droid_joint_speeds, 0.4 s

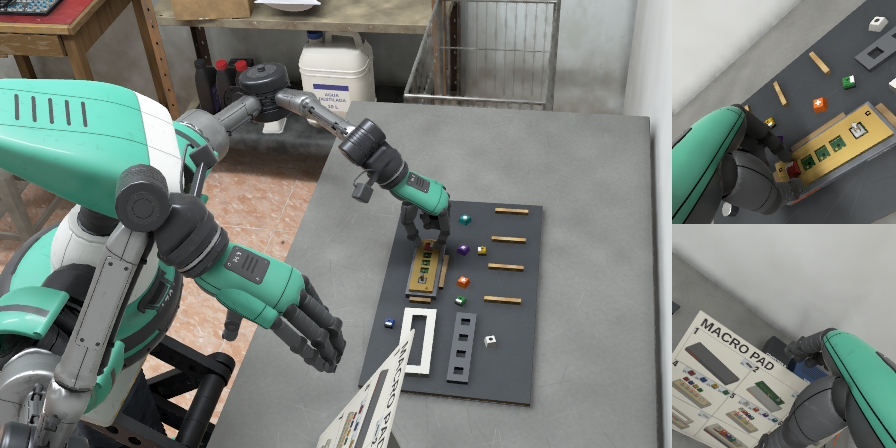R joints 138 54 -62 91 -92 114 -144, 469 -279 387, 0 0 -100, 100 0 0, 96, tips 15 -12 123, 21 106 124, 4 106 125, -13 107 122, -28 104 102. L joints 83 77 -61 125 63 -74 50, 524 269 43, 1 -1 -100, -100 -2 -1, 8, tips 15 -29 125, 15 -64 126, 7 -41 70, -10 -39 63, -22 -40 56. Torso joints 147. Base. Camera 743 -859 1077, -25 72 -65, 97 24 -10

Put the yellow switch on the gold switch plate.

[0.00, 0.00, 0.00, 0.00, 0.00, 0.00, 0.00, 0.00, 0.000, 0.000, 0.000, 0.000, 0.000, 0.000, 0.000, 0.000, 0.000, 0.000, 0.000, 0.000, 0.000, 0.000, 0.000, 0.07, -0.03, 0.07, -0.02, 0.09, -0.10, -0.04, 0.90, 0.000, 0.000, 0.000, 0.000, -0.003, 0.000, 0.000, -0.003, 0.003, 0.001, -0.002, 0.004, 0.001, 0.001, 0.005, 0.000, 0.000, 0.000, 0.000]
